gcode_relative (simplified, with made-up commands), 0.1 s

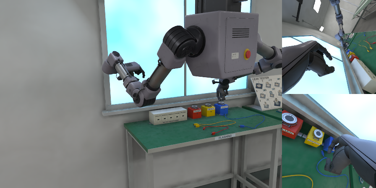R 347 -537 124, -21 -2 -98, 78 -60 -16, 5, tips 15 32 109, 22 61 110, 5 44 74, -11 40 66, -27 38 59. L 555 21 338, 23 -68 -69, 45 70 -55, 11, tips 15 -28 125, 22 -65 126, 5 -43 74, -11 -40 66, -27 -37 60. Base. Camera -643 950 555, 77 -60 -21, -62 -78 -4

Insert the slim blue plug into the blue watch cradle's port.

T1 G91 G1 X-0.1 Y-3.3 Z-3.8 A0.3 B-0.8 C-4.0 S5.6
T2 G91 G1 X0.0 Y0.0 Z0.0 A0.0 B0.0 C0.0 S10.7
